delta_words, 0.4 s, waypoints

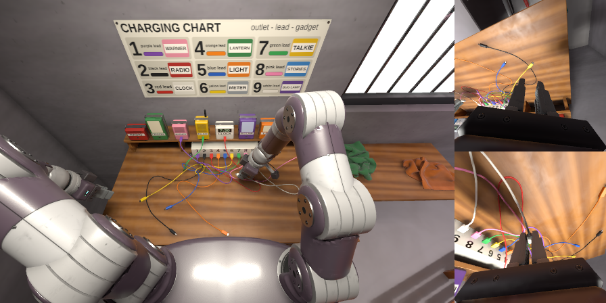R 64 688 412, -35 93 9, -37 -5 -93, 12. L -417 594 283, 19 95 25, -87 5 49, 24. Base. Head 0 52. Camera 1621, 0 79 61, 100 0 0

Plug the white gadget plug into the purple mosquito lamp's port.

R right 12 up 4 away 51 tipaway 1 cw 26 tipright 1 close 12 L right 0
